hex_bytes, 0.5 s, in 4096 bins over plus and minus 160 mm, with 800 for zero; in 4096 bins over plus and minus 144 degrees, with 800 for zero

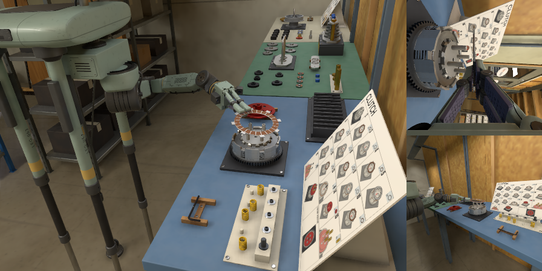R 94 464 981, 47 14 -87, 7 -99 -13, 2. Base. Camera 605, -4 49 87, 100 8 0

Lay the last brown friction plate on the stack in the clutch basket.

805664830800800800FFC800800800
